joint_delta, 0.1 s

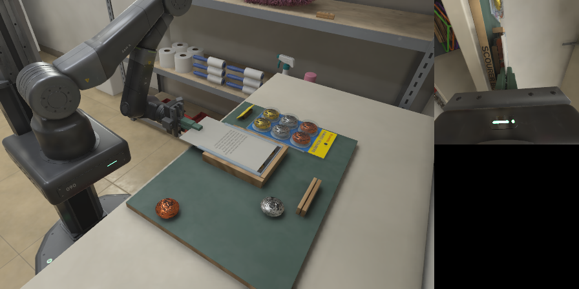R joints -84 73 129 -102 95 112, 298 301 47, 99 12 0, 0 -1 100, 2. Torso joints 431. Base. Camera 798 -210 573, -49 60 -64, 76 65 3

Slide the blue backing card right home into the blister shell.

R537497496463511492498 B500500500
